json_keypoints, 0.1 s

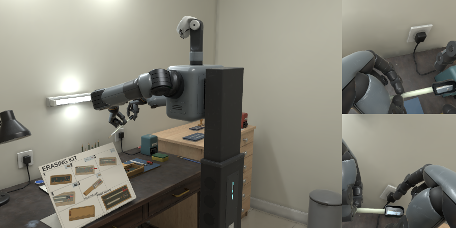R 608 -102 294, 26 4 -97, 94 -25 24, 25, tips 17 17 123, 26 75 125, 6 43 74, -13 40 67. L 617 -41 245, -34 -58 -74, -90 -3 43, 0, tips 17 -37 108, 24 -51 110, 6 -45 63, -14 -43 56. Base. Camera -901 1301 696, 64 -75 -19, -76 -65 0
{"right": {"points": [577.1, -107.2, 409.3, 586.9, -96.1, 288.1, 629.3, -107.7, 298.9], "thumb": [16.6, 17.3, 123.5], "index": [26.1, 74.8, 124.6], "middle": [5.6, 43.4, 74.4], "ring": [-13.1, 40.3, 66.6]}, "left": {"points": [657.0, 28.4, 334.1, 607.6, -41.4, 249.3, 625.6, -40.8, 240.6], "thumb": [16.8, -36.8, 108.1], "index": [24.3, -51.5, 109.9], "middle": [5.6, -45.2, 63.0], "ring": [-13.6, -43.2, 56.4]}, "base": [0.0, 0.0, 0.000]}

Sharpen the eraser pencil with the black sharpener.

{"right": {"points": [581.1, -112.0, 409.6, 587.4, -96.1, 288.7, 629.9, -108.4, 297.7], "thumb": [17.0, 18.1, 123.4], "index": [25.8, 75.0, 124.5], "middle": [5.6, 43.6, 73.6], "ring": [-13.2, 40.3, 66.7]}, "left": {"points": [656.9, 28.3, 334.2, 607.7, -41.4, 249.3, 625.7, -40.7, 240.7], "thumb": [23.8, -54.9, 99.1], "index": [23.3, -31.5, 90.9], "middle": [5.6, -45.3, 62.9], "ring": [-13.5, -43.2, 56.3]}, "base": [0.1, -0.1, 0.000]}
